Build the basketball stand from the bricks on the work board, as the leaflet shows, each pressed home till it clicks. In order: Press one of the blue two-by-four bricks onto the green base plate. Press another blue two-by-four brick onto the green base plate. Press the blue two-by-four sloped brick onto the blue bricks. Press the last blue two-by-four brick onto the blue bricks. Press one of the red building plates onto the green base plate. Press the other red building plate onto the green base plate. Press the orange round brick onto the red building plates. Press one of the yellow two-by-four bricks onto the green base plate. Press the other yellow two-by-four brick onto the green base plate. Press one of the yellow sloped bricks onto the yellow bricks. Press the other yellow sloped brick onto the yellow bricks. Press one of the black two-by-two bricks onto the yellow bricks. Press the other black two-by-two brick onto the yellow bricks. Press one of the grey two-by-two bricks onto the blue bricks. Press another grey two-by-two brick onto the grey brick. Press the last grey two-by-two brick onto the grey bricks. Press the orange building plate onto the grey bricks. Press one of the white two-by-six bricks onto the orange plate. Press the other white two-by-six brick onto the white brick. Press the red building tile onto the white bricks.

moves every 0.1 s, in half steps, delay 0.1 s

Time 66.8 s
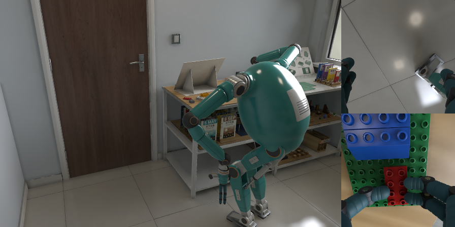C522 R670665797499600500573501568018t500480630i512516631m488516631e727580758 L575761577500600500512500599126t500575645i512426647m488426647e527646583

R491510511
R491510511501502496500
R494506508
R497506503
R500506500
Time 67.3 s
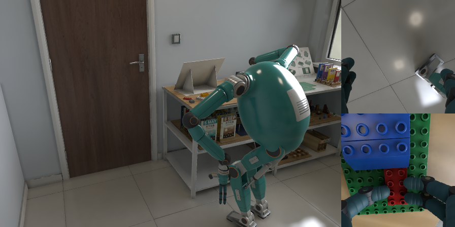C522 R668667800501600501574498567018t500480630i512515631m488516631e725583761 L575761577500600500512500599126t500575645i512426647m488426647e527646583

R500506500
hold
hold
R500506500
R500512500499500502500
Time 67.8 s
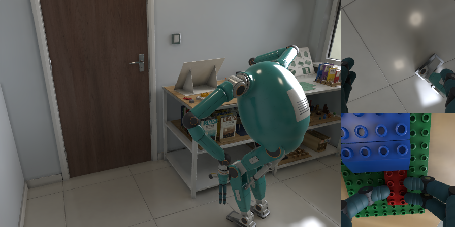C522 R668667800501600501574498567018t500480630i512515631m488516631e725583762 L575761577500600500512500599126t500575645i512426647m488426647e527646583

R500516500497500503500
R500520500
R500526500
R500528500
R500530500
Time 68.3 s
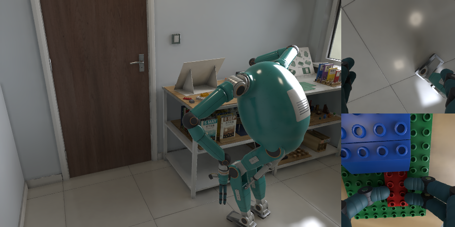C522 R668669800500600500574500567019t500480629i512516630m488516630e725583762 L575761576500600500512500599126t500575645i512426647m488426647e527646583

R500534500
hold
hold
R500522500
R500512500
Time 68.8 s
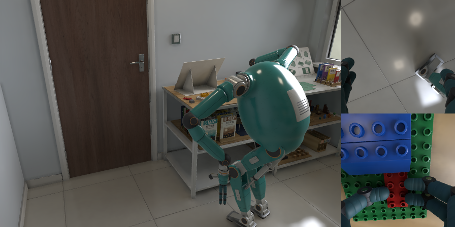C522 R668669800499600501574500567019t500480627i512516629m488516629e725583762 L575761576500600500512500599126t500575645i512426647m488426647e527646583

R500504500
R500496500
hold
R500498500
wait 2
Rt500503498i500497499
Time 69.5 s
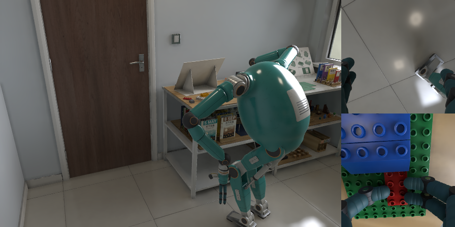C522 R668668800500600500574500567019t500480630i512515631m488516631e725583762 L574761577500600500512500599126t500575645i512426647m488426647e527646583

Rt500501500i500499500m500499500
Rt500499500i500501500m500501500
Rt500498500i500503500m500503500
Rt500496500i500504500m500504500
Rt500495500i500507500m500507500
Rt500497499
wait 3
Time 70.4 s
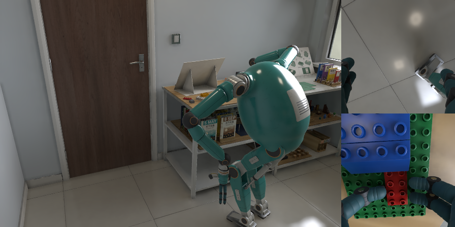C522 R668668800500600500574500567031t500475629i512523631m488523631e725583762 L575761577500600500512500599126t500575645i512426647m488426647e527646583

R500498500
hold
R500494500
R500492500
R498486501
R491468498
